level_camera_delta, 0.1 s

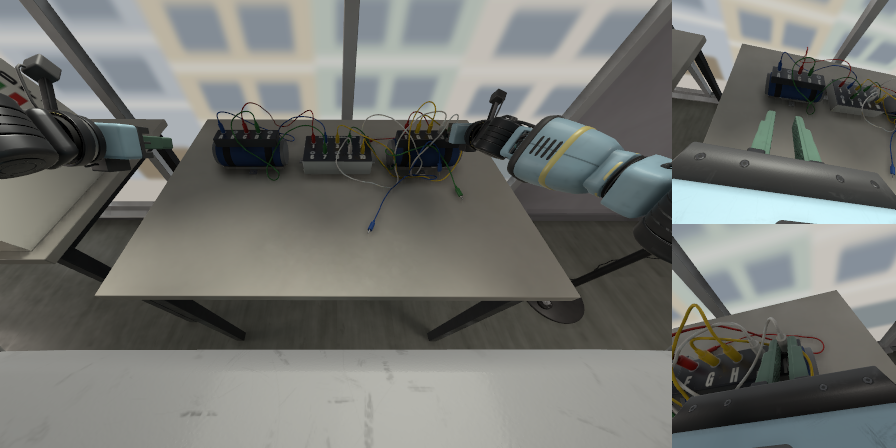R 357 377 626, 0 44 90, 100 -1 0, 12. L -345 257 381, 8 58 81, 100 0 -9, 25. Base. Head 0 54. Camera 1304, 0 81 59, 100 0 0

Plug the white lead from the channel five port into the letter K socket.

R499500500496500500489 L501501504500500500500 B500500500
